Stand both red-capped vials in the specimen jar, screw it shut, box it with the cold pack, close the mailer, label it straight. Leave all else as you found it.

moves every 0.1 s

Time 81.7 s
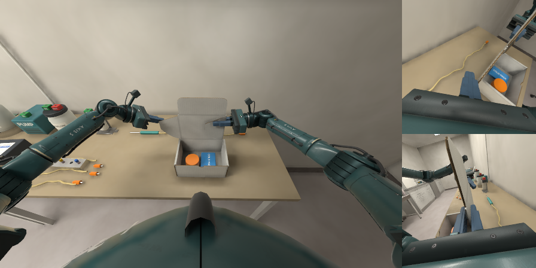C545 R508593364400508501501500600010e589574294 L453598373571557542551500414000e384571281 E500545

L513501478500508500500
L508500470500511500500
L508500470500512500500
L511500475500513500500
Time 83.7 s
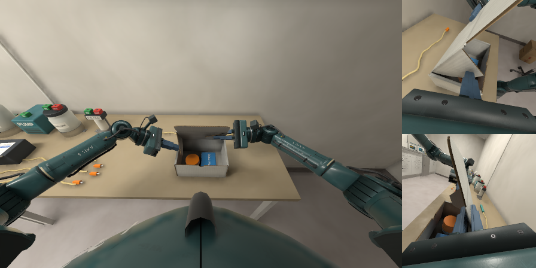C545 R508597349400507505501446584010e599581281 L471609342581558512514500401000e384578275 E500545

R500511488517500500500 L500515494
R500511490516500500500 L500514496
R500510491515500500500 L500513497
R500507495509500500500 L501508498
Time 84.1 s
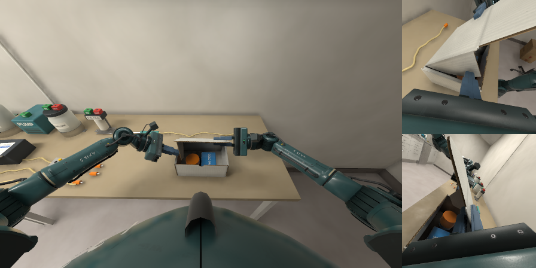C545 R508602344400506507501427568010e599585276 L471616340581558512514500401000e384579273 E500545

R500502498504500500500
hold
R500500500
L498499500500501500500
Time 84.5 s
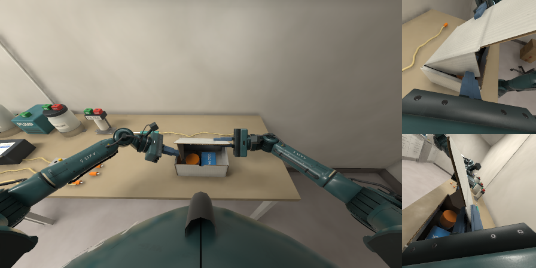C545 R508602344400506507500426567010e599586276 L471616340581558512514500401000e384580272 E500545

L489496501500502499500
L479490502500504500500
L478476500500505500500
L484461497500506500500
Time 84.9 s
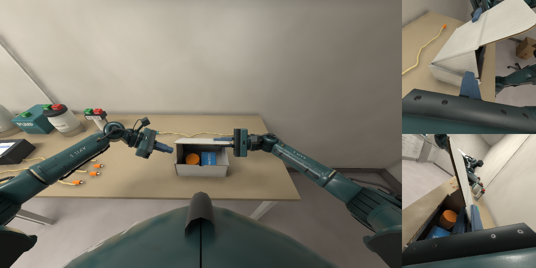C545 R508602344400506507500426567010e599586276 L464609340582557507508500400000e381577272 E500545

L493451494500506500500
L502447493500506500500
L509446493500506501500
L514450492500506503500
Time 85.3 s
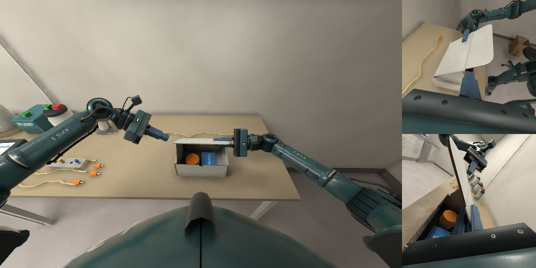C545 R508602344400506507500426567010e599586276 L465587337581558500500500400000e379569275 E500545

L528464492500507507500
L542481493501508511500
L551494494502508514500
L553501494502507515500
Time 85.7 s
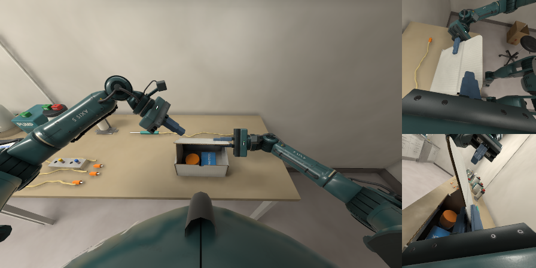C545 R508602344400506507500426567010e599586276 L483579334570571493489501401000e388565290 E500545

L551505493502506515500
L547508492501505513500
L531515487501498507500
L513523483500490500500
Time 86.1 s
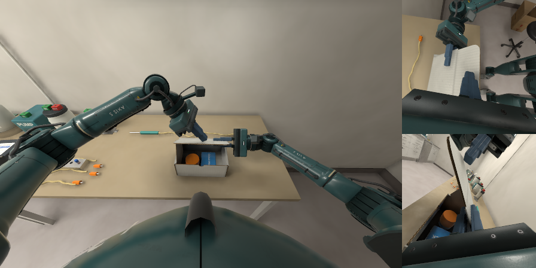C545 R508602344400506507500426567010e599586276 L499584330559581492487500401000e404562302 E500545

L502525483500485495500
L501523486500484493500
L502521488500485492500
L503520490499485492500
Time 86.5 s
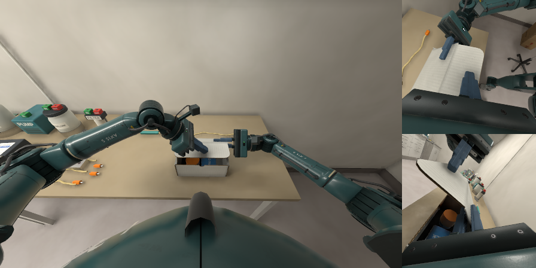C545 R508603343400506506499425566010e599586275 L500593325567574508510501401000e397570294 E500545

L503519492500485492500
L503519494501486492500
L503519498501487492500
L503519503501487492500
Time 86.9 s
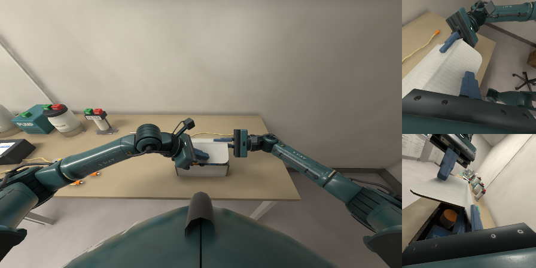C545 R508603343400506506499425566010e599586276 L501599323571567521528501404000e393577286 E500545

L503518508502487492500
L502516510503487492500
L502514512503487492500
L501514515503488492500
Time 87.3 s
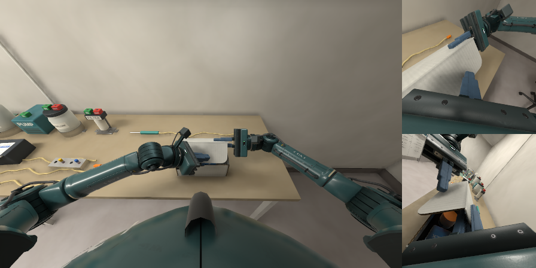C545 R509603344400506507500425566010e599586276 L502606328573556539547500412000e393586278 E500545

L500514517504489491500
L499515517505489491500e506519479
L498513514505491493500
L497511511504494495500
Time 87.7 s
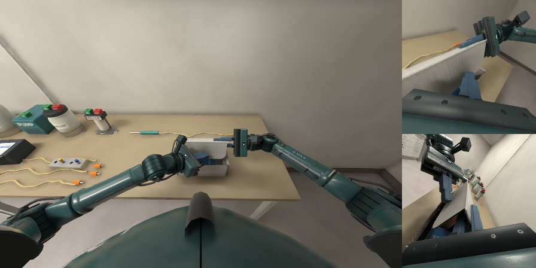C545 R508603344400506507500425567010e599586276 L502610333573544552558500418000e396593270 E500545

R499501498502500501500 L497510506
R499504496506500501500 L497512502500498500500
R500506494509500500500 L498512500
R500508493511500500500 L498512498e503507491
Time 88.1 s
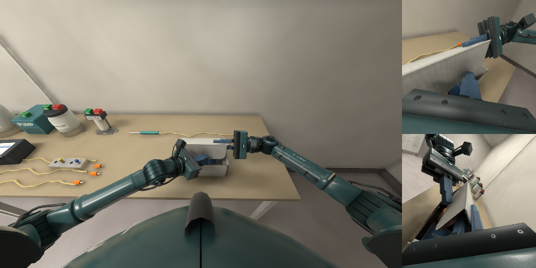C545 R508604343401506508500421561010e599587274 L501614333573542554559499420000e397596266 E500545

R500509493512499501500 L498510497e503508489
R500510493512499501500 L497508497e503507489
R500510494511499500500 L498504497e503506490
R500510494510500500500 L498501498e503505491
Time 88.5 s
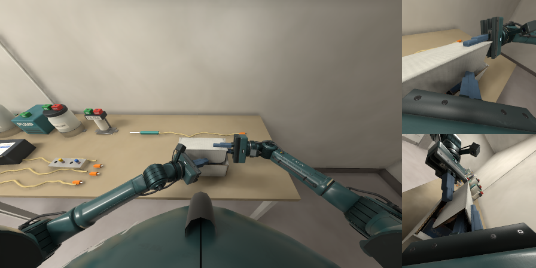C545 R508608341400504509500411546010e598590271 L501617331573543553559499420000e398599262 E500545

R501507496 L499499499e502504494
R500504497502499500500 Le501502498
hold
hold
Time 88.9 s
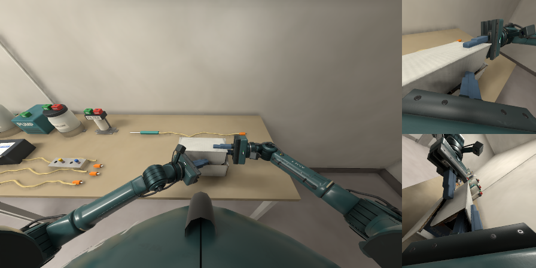C545 R508609340401504510500410543010e598591270 L501617330573543554560499420000e398600260 E500545

L498494499500500501500
L497489496499501502500
L495483494498502504500
L494480494497503505500
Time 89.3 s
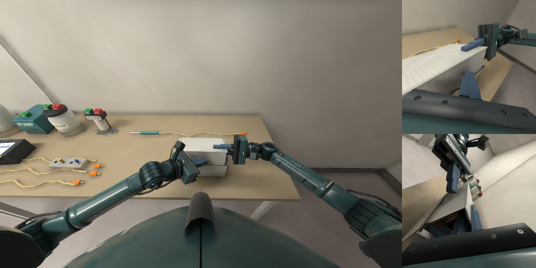C545 R508609340400504509500410543010e598591270 L500612328572547551558500419000e397598262 E500545

L493475502497504506500
L492472512496505506500e491475533
L490473521496505506500
L490481525496505506500
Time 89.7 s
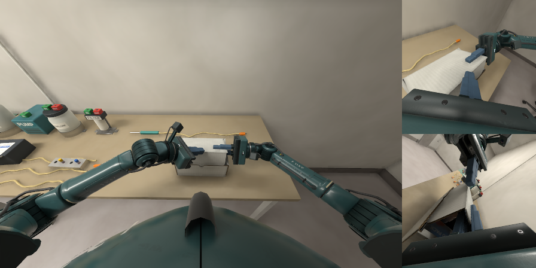C545 R508609340400504509500410543010e598591270 L496601334571555544553500415000e393589274 E500545

L491496526
L492508524
L495516513
L498515504
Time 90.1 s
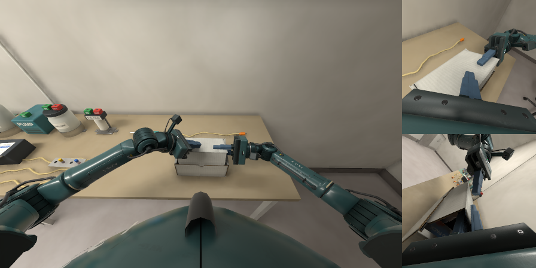C545 R508609340400504509500410543010e598591270 L493604342571557542551499414000e393585278 E500545

L500510499
hold
hold
R500499500501500501526
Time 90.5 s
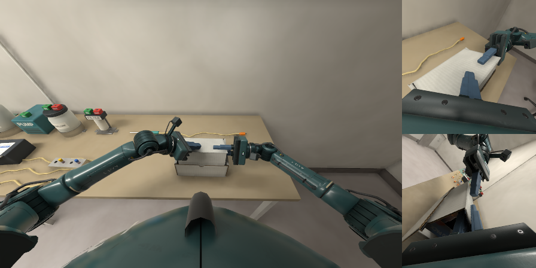C545 R508609340400504509500410543010e598591270 L493606341571557542551500414000e393586277 E500545

hold
hold
hold
hold
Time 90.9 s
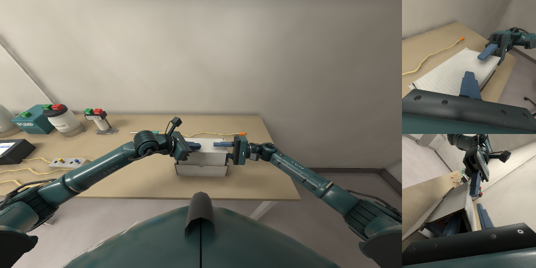C545 R508609340400504509501409542036e598591270 L493606342571557542551500414000e393586277 E500545

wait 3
R501500500
R509500500
R519500500e505500493
R530500500e509498490
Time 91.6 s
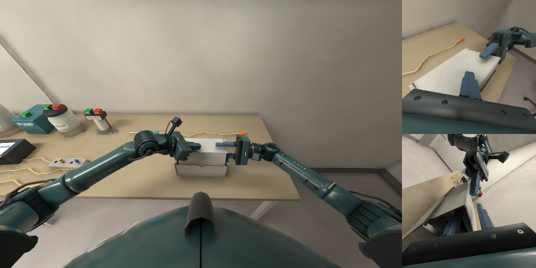C545 R512609339400503509501409542036e599591269 L493606341571557542551500414000e393586277 E500545

R536501499
R539501498
R540500498
R539500499
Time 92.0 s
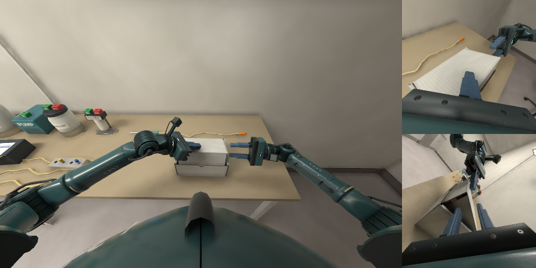C545 R528609339400503509501409542036e604588265 L493606341571557542551500414000e393586277 E500545

R536500499
R528500500 L500504498
R519500500 L500509497
R509500500 L500514495
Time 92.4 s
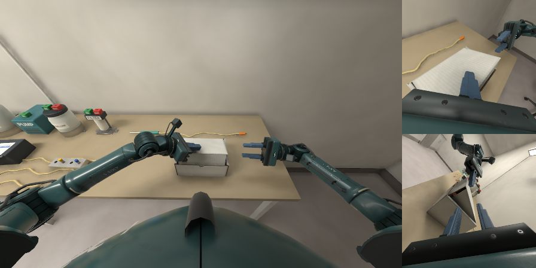C545 R540609339400503509501409542036e607586263 L493607341571557542551500414000e393587277 E500545

L500517494
L501518494
L502516494
L502513494
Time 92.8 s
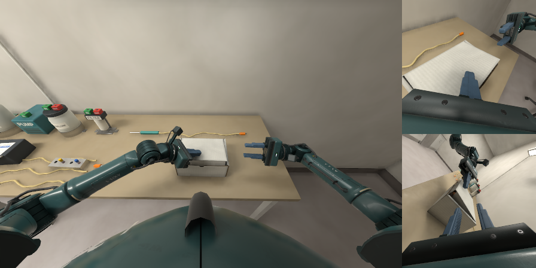C545 R541609339400503509501409542036e607586263 L494614338571557542551500414000e393589273 E500545

L501511496
L501506498
hold
L500501500
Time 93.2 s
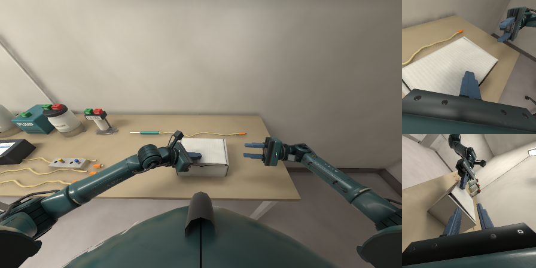C545 R541609339400503509501409542036e607586263 L494617337571557542551500414000e394590272 E500545

hold
hold
L500503500
L501505499
L501506498
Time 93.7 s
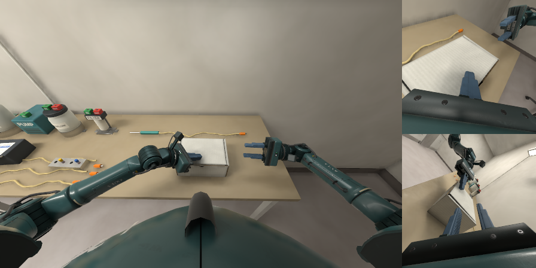C545 R541609339400503509501409542036e607586263 L494618337570557542551500414000e394591272 E500545

L501505498
L501505499
L502506499
L501506499
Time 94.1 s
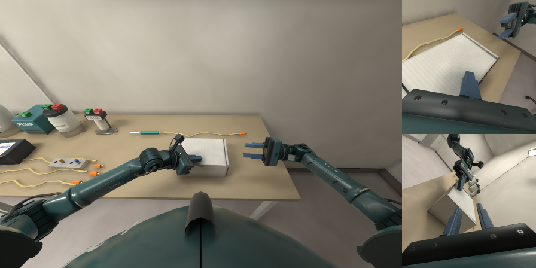C545 R541609339400503509501409542036e607586263 L495620336571557542551500414000e394592271 E500545

L501506499
L500508499
L500500500500500500500
L498500500499500501500
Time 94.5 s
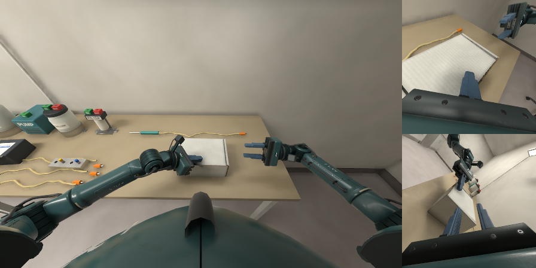C545 R541610339400503509501409542036e607586263 L495620336571556542551500414000e394592271 E500545

L499500501
hold
hold
hold
R500490500 L495489498
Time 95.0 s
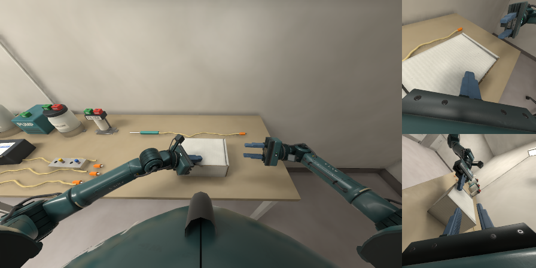C545 R541609339400503509501409542036e607586263 L495620336571557542551500414000e394592271 E500545

R500478500 L489479496501500501530
R500468500 L473477495506501503500
R500464500 L458484495510502506500
R500469500 L449491495514503508500
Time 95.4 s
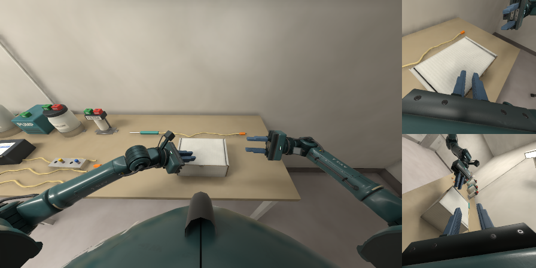C545 R540598339400504509501409542036e611582262 L484612334569557545550509414020e385585267 E500545

R500478500 L446495496516504508500
R500489500 L444497496516504509500
L444497497516503509500e466453471
L445498497516503509500
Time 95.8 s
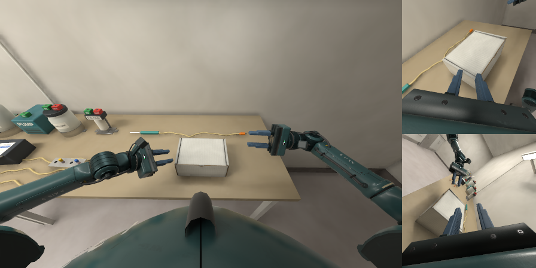C545 R541592339400504509500409542036e613579261 L464610333565554553543531416030e369568255 E500545

L448498497516503508500
L460498498512502506500
L475499498507502504500
L484500499505502502500
